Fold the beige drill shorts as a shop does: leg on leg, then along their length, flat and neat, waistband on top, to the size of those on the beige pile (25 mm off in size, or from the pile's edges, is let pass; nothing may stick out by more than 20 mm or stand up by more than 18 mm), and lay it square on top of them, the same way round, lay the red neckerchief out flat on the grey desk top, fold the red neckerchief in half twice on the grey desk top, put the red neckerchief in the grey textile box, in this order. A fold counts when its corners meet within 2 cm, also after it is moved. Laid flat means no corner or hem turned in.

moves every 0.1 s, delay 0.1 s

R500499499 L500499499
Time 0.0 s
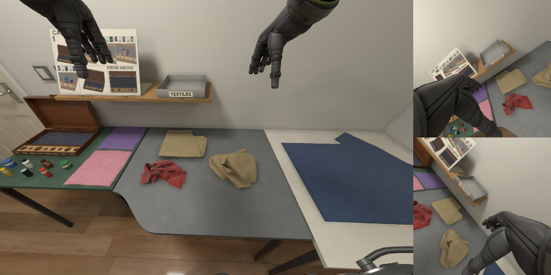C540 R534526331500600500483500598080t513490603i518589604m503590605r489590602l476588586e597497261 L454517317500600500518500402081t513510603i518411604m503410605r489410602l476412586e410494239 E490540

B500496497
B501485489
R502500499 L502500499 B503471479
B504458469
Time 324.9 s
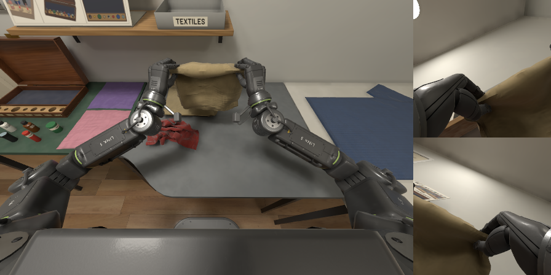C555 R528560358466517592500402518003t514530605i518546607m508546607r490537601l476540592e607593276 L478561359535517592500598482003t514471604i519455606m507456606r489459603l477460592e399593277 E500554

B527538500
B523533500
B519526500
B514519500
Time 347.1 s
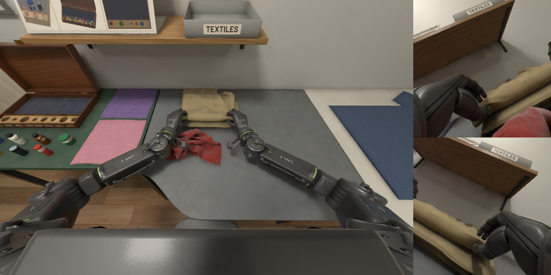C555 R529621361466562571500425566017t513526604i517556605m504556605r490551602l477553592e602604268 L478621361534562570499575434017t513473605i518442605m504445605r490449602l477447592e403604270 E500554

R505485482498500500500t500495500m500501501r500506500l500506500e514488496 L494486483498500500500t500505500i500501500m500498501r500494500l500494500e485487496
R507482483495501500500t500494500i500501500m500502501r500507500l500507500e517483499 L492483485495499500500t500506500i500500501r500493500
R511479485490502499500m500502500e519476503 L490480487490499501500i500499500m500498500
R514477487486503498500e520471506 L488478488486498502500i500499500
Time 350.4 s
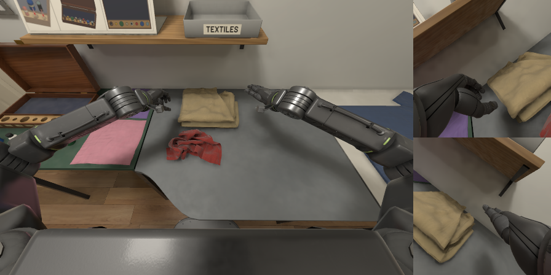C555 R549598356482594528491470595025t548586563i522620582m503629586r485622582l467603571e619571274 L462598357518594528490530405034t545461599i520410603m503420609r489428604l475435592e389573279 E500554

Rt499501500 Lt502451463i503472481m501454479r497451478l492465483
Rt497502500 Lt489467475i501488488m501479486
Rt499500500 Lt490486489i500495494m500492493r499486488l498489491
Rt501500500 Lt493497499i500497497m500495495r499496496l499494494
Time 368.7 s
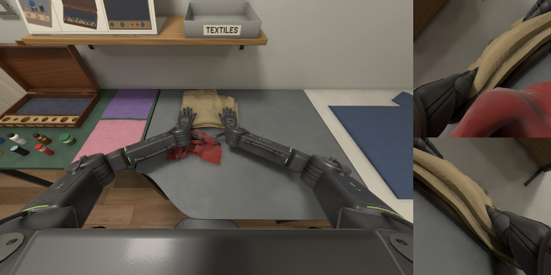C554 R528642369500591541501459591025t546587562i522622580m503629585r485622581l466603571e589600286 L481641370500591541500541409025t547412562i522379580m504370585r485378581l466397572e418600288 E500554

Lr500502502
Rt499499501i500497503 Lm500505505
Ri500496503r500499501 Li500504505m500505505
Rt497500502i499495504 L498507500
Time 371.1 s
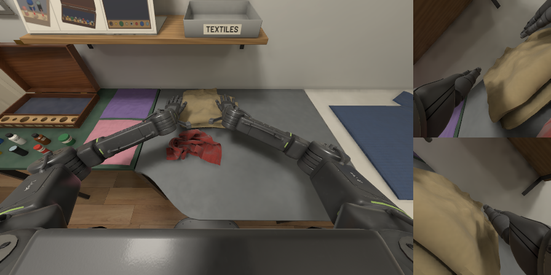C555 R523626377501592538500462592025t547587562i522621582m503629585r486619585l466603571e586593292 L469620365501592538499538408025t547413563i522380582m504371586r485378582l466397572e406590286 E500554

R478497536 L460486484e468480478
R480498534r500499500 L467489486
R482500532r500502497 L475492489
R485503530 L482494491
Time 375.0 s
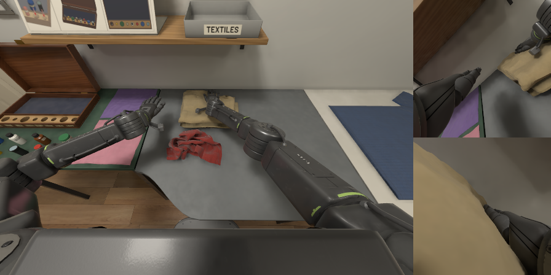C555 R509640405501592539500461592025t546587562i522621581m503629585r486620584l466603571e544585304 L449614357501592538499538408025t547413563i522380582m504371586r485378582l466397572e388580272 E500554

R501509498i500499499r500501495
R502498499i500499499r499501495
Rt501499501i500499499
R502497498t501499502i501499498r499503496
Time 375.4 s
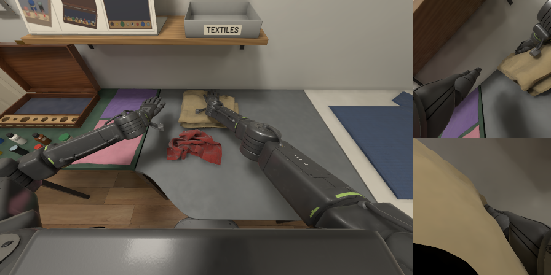C555 R509640406501592539500461592024t546588562i522620582m503629585r485624576l466603571e542585304 L449614357501592538499538408025t547413563i522380582m504371586r485378582l466397572e388580272 E500554

Ri501500498r500499504
Ri501500497r501498506
R501500498r501497506
Ri500501500
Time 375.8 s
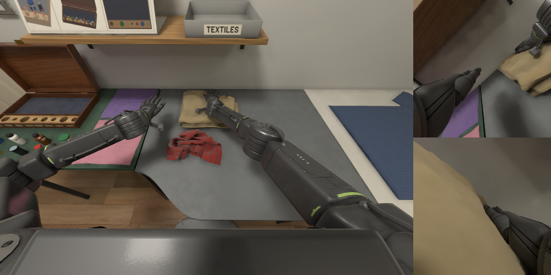C555 R509640405501592539500461592025t547587563i523620579m503629585r485624580l466603571e543585304 L449614357501592538499538408025t547413563i522380582m504371586r485378582l466397572e388580272 E500554

Ri500502500
Ri499500501r500499501
Ri499498503
R502502498r500499501
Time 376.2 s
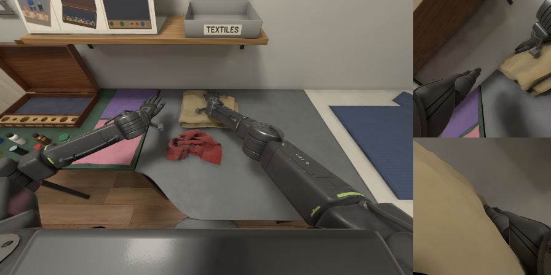C555 R509640405501592539500461592025t546587563i523622579m503629585r485622581l466603571e543585304 L449614357501592538499538408025t547413563i522380582m504371586r485378582l466397572e388580272 E500554

R502504497
hold
R501503498
R501504498
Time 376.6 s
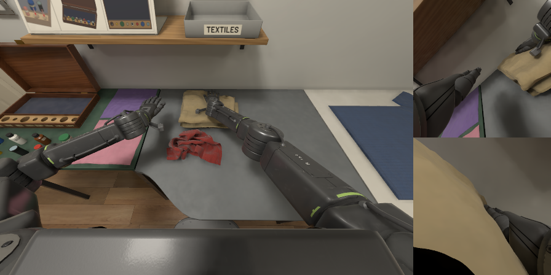C555 R509641405501592539500461592025t546587563i523621581m503629585r485622582l466603571e543585304 L449614357501592538499538408025t547413563i522380582m504371586r485378582l466397572e388580272 E500554

Rt501499500
R502504497r501499501
R502504498
R502504498t502499501
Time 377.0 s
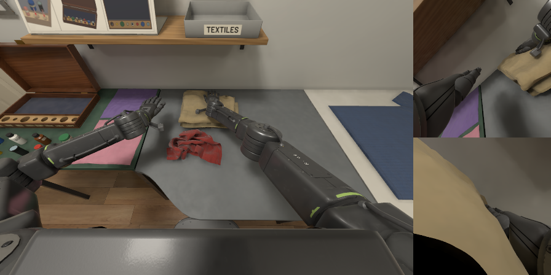C555 R509642405501592539500461592025t546588562i523621581m503629585r485622582l466603571e542585304 L449614357501592538499538408025t547413563i522380582m504371586r485378582l466397572e388580272 E500554

R501504498
R501504497r500499502
R501505497i500498502
hold
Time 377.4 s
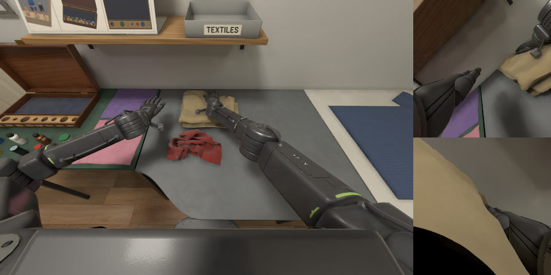C554 R509642406501592539500461592024t546588562i523621581m503629585r485622582l466603571e541585304 L449614357501592538499538408025t547413563i522380582m504371586r485378582l466397572e388580272 E500554

Rt502498502
Rr500499501
hold
Ri499498502
Rt502498502r500498502
Ri499498503
R502501498
R502490498i500498503
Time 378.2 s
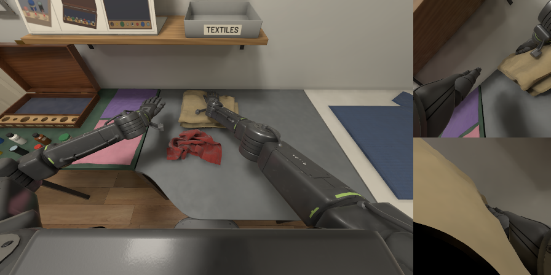C554 R508642406500592539500461592024t546588562i522621581m503629585r485622582l466603571e540585304 L449614357501592538499538408025t547413563i522380582m504371586r485378582l466397572e388580273 E500554

R502479498t502498503r500499501
R502471497500500500500t502498502
R502468497i500500499
R501472496t499501499i500501498r500501499
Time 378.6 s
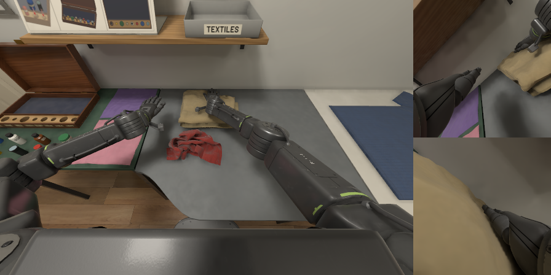C555 R509635405501592539501461592026t548586564i522619584m503629585r485620583l466603571e550584305 L449614357501592538499538408025t547413563i522380582m504371586r485378582l466397572e388580272 E500554

R500479493t499502498
R498487485i500501499
R497491475t499501499
R495494463t501500500e530508495
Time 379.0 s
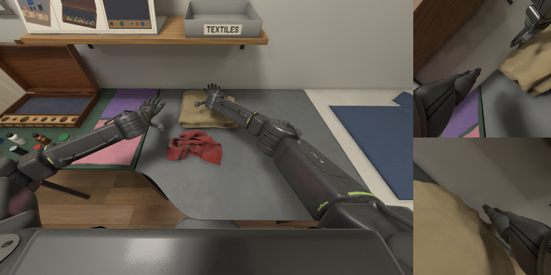C555 R508629403501592539501461592025t548587563i522620582m503629585r485621582l466603571e555583305 L449614357501592538499538408025t547413563i522380582m504371586r485378582l466397572e388580272 E500554

R494495456t501500500
R494497454
R494499456
R495502460t499500500
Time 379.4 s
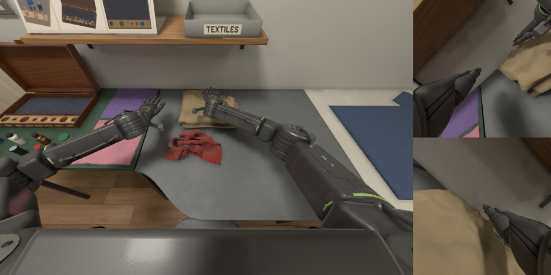C555 R506627387501592539501461592025t548587562i522620582m503629585r485621582l466603571e567588302 L449614357501592538499538408025t547413563i522380582m504371586r485378582l466397572e388580272 E500554

R496506464
R497510468e509509492
R497512470e507509493
R498513473e505509493
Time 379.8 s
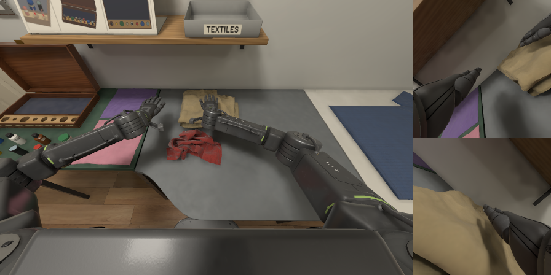C555 R504628376501592539500461592025t547587562i522620582m503629585r485621582l466603571e571591300 L449614357501592538499538408025t547413563i522380582m504371586r485378582l466397572e388580272 E500554

R498513477e504510493
R499508485e502506496
hold
hold
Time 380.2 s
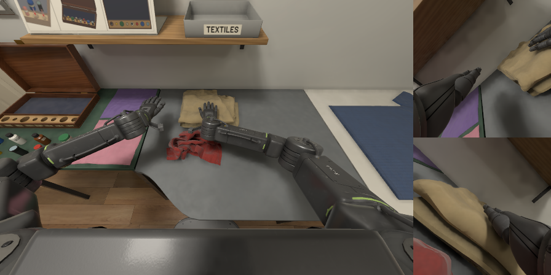C555 R503633368501592539500461592025t547587562i522620582m503629585r485621582l466603571e572594298 L449614357501592538499538408025t547413563i522380582m504371586r485378582l466397572e388580272 E500554

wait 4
R500499500
hold
hold
hold
R501500499
R501503499
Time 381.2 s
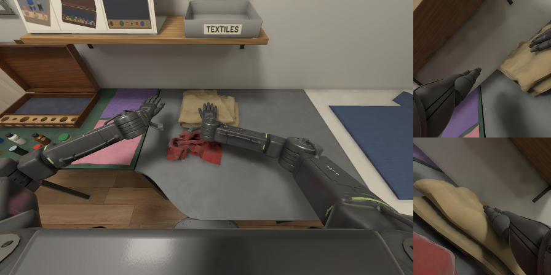C555 R503633368501592539500461592025t547587562i522620582m503629585r485621582l466603571e572594298 L449614357501592538499538408025t547413563i522380582m504371586r485378582l466397572e388580272 E500554

R501505499
R501506499
R501506500
R501506500
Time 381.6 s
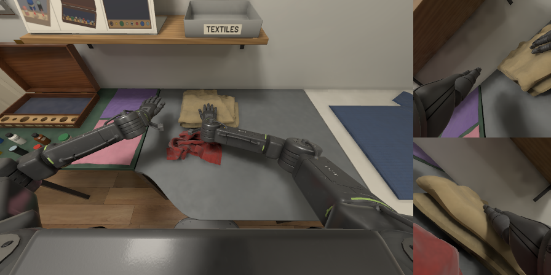C555 R503635368501592539500461592025t547587562i522620582m503629585r485621582l466603571e572595297 L449614357501592538499538408025t547413563i522380582m504371586r485378582l466397572e388580272 E500554

R501506499
R501506499
R501507499
R501507499
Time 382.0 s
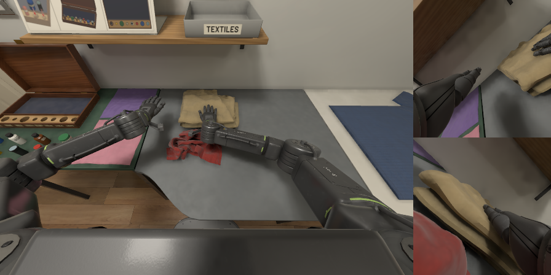C555 R503637368501592539500461592025t547587562i522620582m503629585r485621582l466603571e572596297 L449614357501592538499538408025t547413563i522380582m504371586r485378582l466397572e388580272 E500554

R501507499
R501507499
R501507499
R501508499
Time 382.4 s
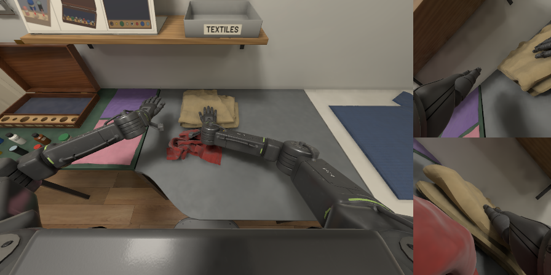C555 R503639368501592539500461592025t547587562i522621581m503630585r485622582l466603571e571597296 L449614357501592538499538408025t547413563i522380582m504371586r485378582l466397572e388580272 E500554

R501508500m500499501l500500501
R501509500
R501498500m500498502l500500501
R501497499i500498502
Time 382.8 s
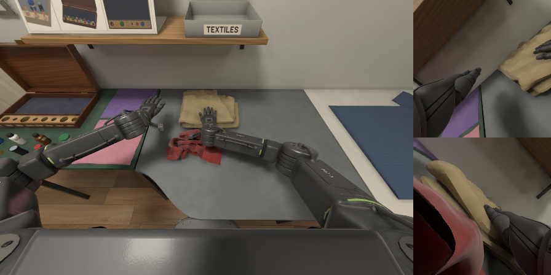C554 R503640369501592540500460592025t546588562i522622580m504630584r486623581l466604571e571598296 L449614357501592538499538408025t547413563i522380582m504371586r485378582l466397572e388580273 E500554

Rm500498503
Rl500500499
R501500499500500500500i500499502r499499502
Rm500498502
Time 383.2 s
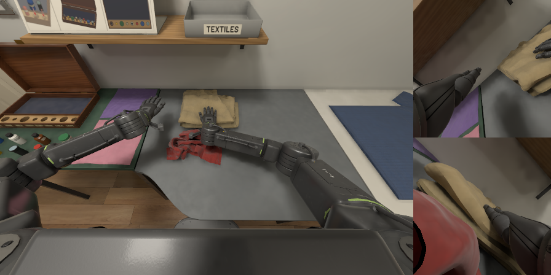C555 R503639368501592540500460592025t546587562i522621581m504629586r485622581l467603572e571597296 L449614357501592538499538408025t547413563i522380582m504371586r485378582l466397572e388580272 E500554

Rl500500499
R501502499i501499502r500498501l500501498
R501504499i501499501
Ri501500499r500499500
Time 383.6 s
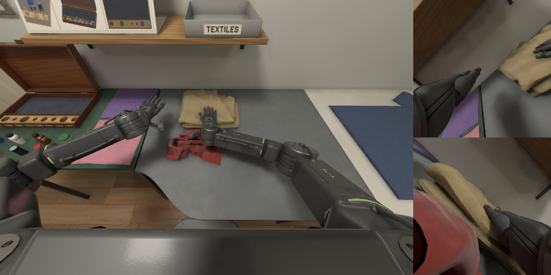C555 R503640368501592540500460592024t546587562i523620582m504628586r485621583l467602573e571597296 L449614357501592538499538408025t547413563i522380582m504371586r485378582l466397572e388580272 E500554

R500505499t499500500i500500499l499502497
Rm500499501l499502496
R501505499t499500501l499502496
R501505499t498500501r500500501l499502496
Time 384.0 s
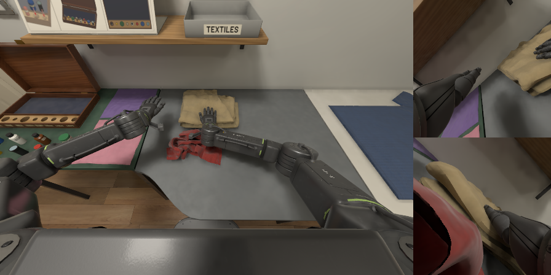C555 R503640368501591541500459591024t545588562i522620583m504629585r485621581l467603572e571598296 L449614357501592538499538408025t547413563i522380582m504371586r485378582l466397572e388580272 E500554

Ri501500498l499502495
R501505499t498500500i501500498l499503494
R501505499t498500500i501500498l499503493
R501505499t499500500i501501497l499503493
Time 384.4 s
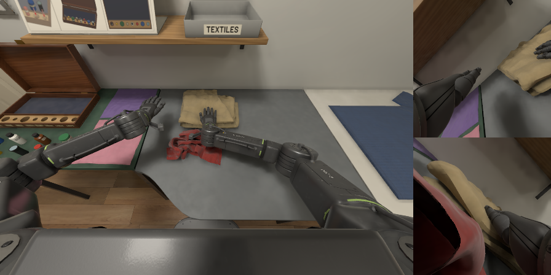C554 R503641368501591541500459591024t543588562i522620582m504629585r485623581l466606568e571598296 L449614357501592538499538408025t547413563i522380582m504371586r485378582l466397572e388580272 E500554

R501505499i501501496r500498502l499503493
R501506499i501502495l500501496
Ri501501495m500497503l501497504
Ri501500499m500497504l501496507
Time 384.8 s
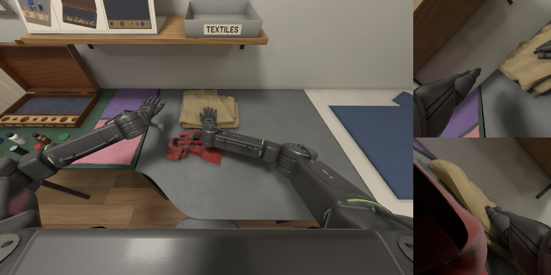C554 R503641368500591541500459591025t542588562i523623577m504630584r485623581l466608564e570598295 L449614357501592538499538408025t547413563i522380582m504371586r485378582l466397572e388580272 E500554

Ri501501498r500497503l501495507
Ri500499501m500496505l501497504
Rt500499501i500498502
Ri499498504m500495505l500499502
Rt500499502i499498504r500497503
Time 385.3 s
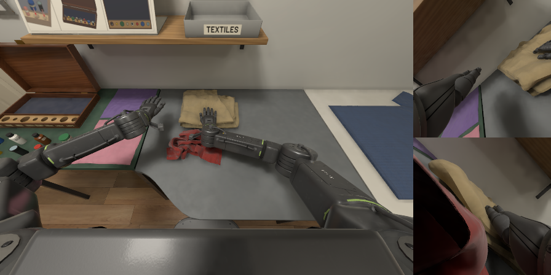C554 R503641368501591541500459591025t542588562i523622576m504630585r485622581l466604570e570598295 L449614357501592538499538408025t547413563i522380582m504371586r485378582l466397572e388580273 E500554

R501498500498500500500i499498505l500498503
R500487500i499497505r499497503
R500475500r499497503l501498502
R500466500498500500500i500498503
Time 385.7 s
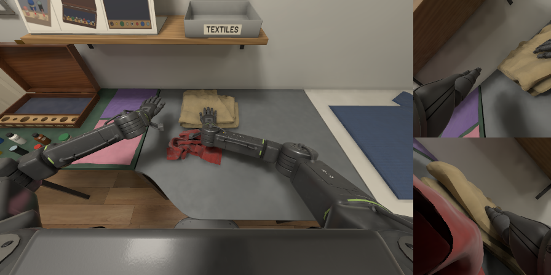C555 R503640368501592540500460592024t542588563i522621581m504628586r485621582l466603572e571598296 L449614357501592538499538408025t547413563i522380582m504371586r485378582l466397572e388580272 E500554

R501464500t502500500i500501500m500500501r500501500l500501499e505485509
R502467499t504500499m500503497r501502499e505485508
R506472498i500501498r501502498l500501499
R514476496i500502498m500500499l500501498
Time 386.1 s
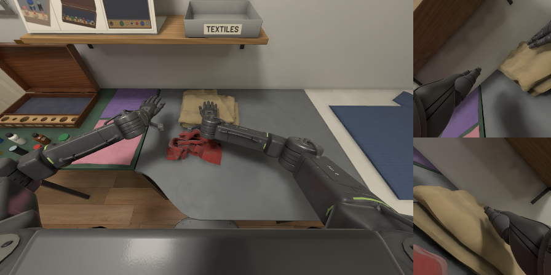C555 R503628368501592539500461592024t545587563i522620582m504628588r485621583l467603572e573593298 L449614357501592538499538408025t547413563i522380582m504371586r485378582l466397572e388580272 E500554

R525479493i500501498m500499500
R536481489m500503496l500501499
R545483487e542490488
R551485486e547488484
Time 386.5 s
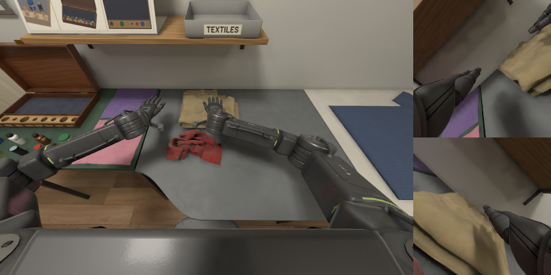C555 R512620366500592539500461592022t546587563i522619584m504625590r485621582l467603572e585590296 L449614357501592538499538408025t547413563i522380582m504371586r485378582l466397572e388580272 E500554

R554487485l499501498e549485480
R555489485499501500500m500499500
R552491486m500503497l500501499
R548493488l500501499
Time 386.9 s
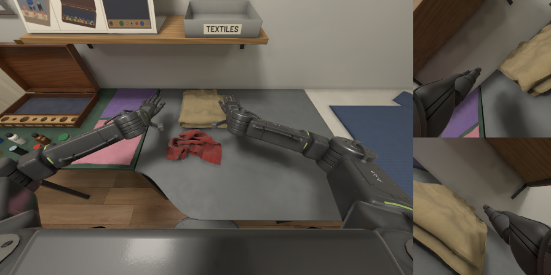C555 R528616361500592539500461592022t546587563i522619584m504626590r485621582l466603572e597586290 L449613357501592538499538408025t547413563i522380582m504371586r485378582l466397572e388580272 E500554

R543494490500500500500
R540495492m500500499l500501499
R537496493m500500499
R534497494m500500499
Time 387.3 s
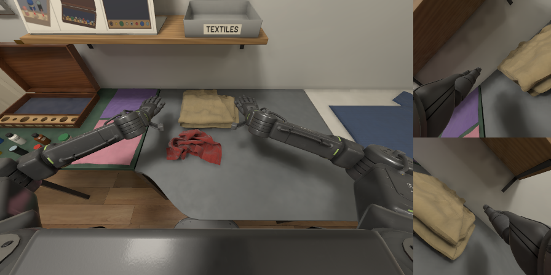C555 R544614358500592538501462592023t546587563i522619584m504628588r485621582l466604571e610582281 L449614357501592538499538408025t547413563i522380582m504371586r485378582l466397572e388580272 E500554

R527498495m500503496
R516499497m500503496
R507499498
hold
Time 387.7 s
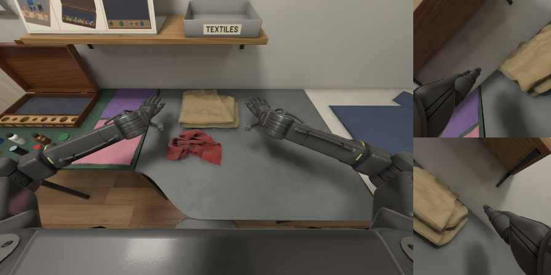C555 R554613356500592538501462592022t546587563i522619584m504626589r485621582l466605570e616578274 L449614357501592538499538408025t547413563i522380582m504371586r485378582l466397572e388580272 E500554

hold
hold
Lt507505502i500503503m500502501
Lt519525515i498508509m500510508r501504504l501501501
Lt513550531i497521518m500523516r502512511l503503504
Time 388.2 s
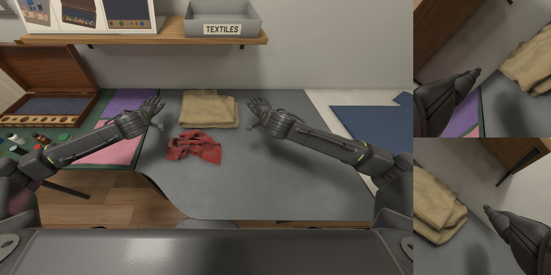C555 R555613356500592538501462592022t546587563i522619584m504626589r485621582l466605570e617578274 L449614357501592538499538408026t551416564i522382583m504373587r485378582l466397572e388580272 E500554

Lt486570537i496523517m500525514r503524517l506508509
Lt454572527i497521513m500523510r503520513l507510510
Lt456546512i499512506m500516505r502514507l507511509
Lt473527499m500511502r501510504l504507505
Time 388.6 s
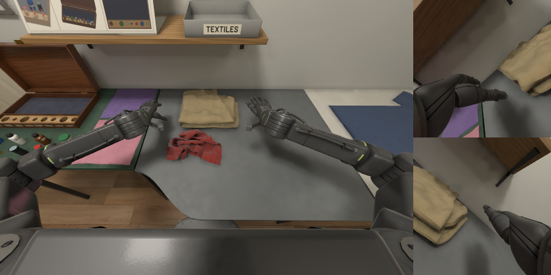C555 R555613356500592538501462592022t546587563i522619584m504626589r485621582l466605570e617578274 L449614357500592538499538408076t534493606i518407603m504402604r488402599l473406581e388580272 E500554

Ll502504503
Lt493506498
Rt508495503i500499501m500502497
Rt519475516i498490510m500493505r500496504l500499501
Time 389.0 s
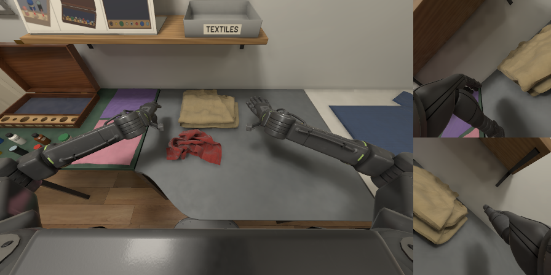C555 R555613356500592538501462592022t546587563i522619584m504626589r485621582l466605570e617578274 L449614357500592538499538408081t516510603i518410604m504410605r489409602l476411585e388580272 E500554

Rt513450531i497479516m500479513r502487512l503495506 Lt499500500
Rt486430537i497479514m500473513r503481515l506490510
Rt455428526i498483509m500475507r503477514l508489511
Rt455450510m500487502r502486507l507489509
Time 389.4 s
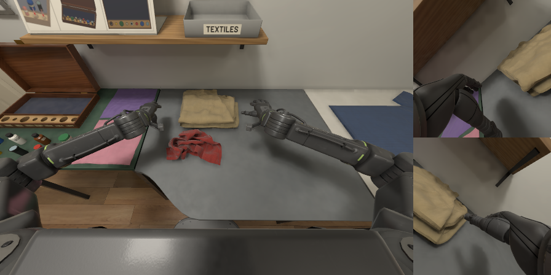C555 R555613356500592538501462592057t553528600i519595602m504601604r488606596l471597578e617578274 L449614357501592538499538408081t513511603i518410604m504410605r489409602l476412586e388580272 E500554

Rt473473500m500492501r501488504l504492506
Rt490489498r501494502l502496503
Rt494496498
B491500500
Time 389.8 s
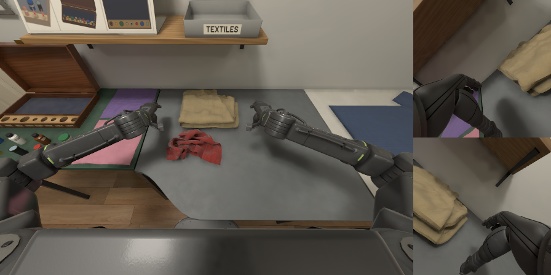C555 R555613356500592538501462592080t517491604i518588605m504590605r489591601l476588586e617578274 L449614357501592538499538408081t513511603i518410604m504410605r489409602l476412585e388580272 E500554

Rt497500500 B477501499
B463502498
B459502498
B464502499
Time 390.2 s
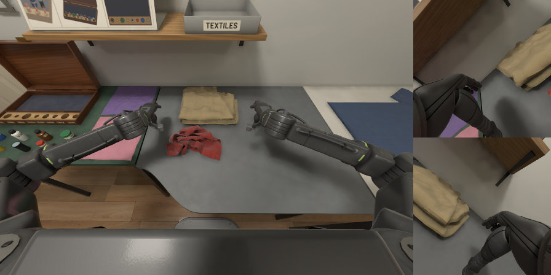C555 R554613355500593538501462593080t513490603i518588605m504590606r490590602l477588585e617578272 L449614356500593538499538407081t513511603i518410604m504410605r489409602l476412585e387579270 E500554

B478501500
hold
hold
hold
